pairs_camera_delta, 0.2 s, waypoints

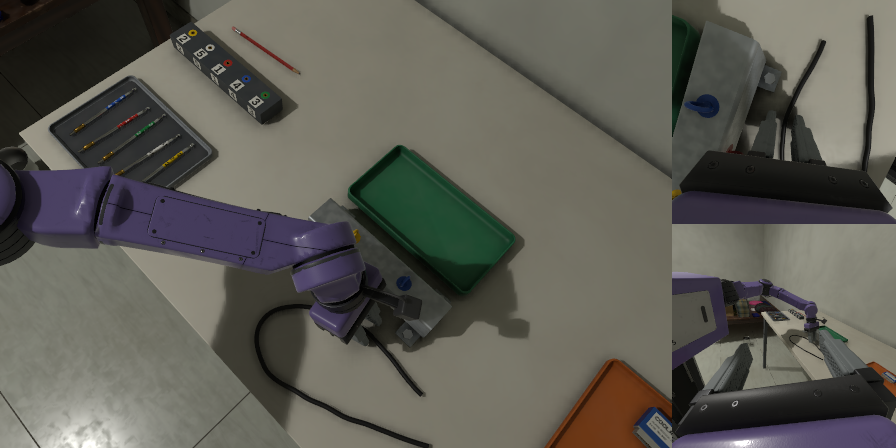R 22 539 193, -34 -82 46, 90 -42 -8, 94. L 41 147 705, 26 53 80, -56 76 -32, 24. Camera 1516, 4 -43 -90

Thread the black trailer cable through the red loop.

R: position x=+0 y=+0 z=+0 | L: position x=+0 y=+1 z=+2 rotation rx=+0.0 ry=+0.0 rz=-0.1
